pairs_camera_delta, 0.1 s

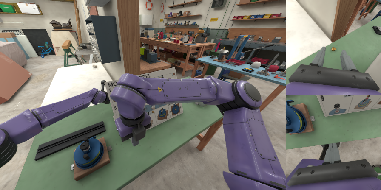R -30 165 344, -2 81 59, 86 -30 42, 0. L -211 13 713, 21 2 98, 97 15 -21, 50. Base. Camera 494, 0 -81 -58

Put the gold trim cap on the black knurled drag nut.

R: position x=+0 y=+0 z=+0 rotation rx=-0.1 ry=+0.1 rz=-0.1 grip=+5 | L: position x=+4 y=+1 z=+11 rotation rx=+0.5 ry=+0.2 rz=+0.3 | base forward=+0 left=+0 turn_left=+0.0
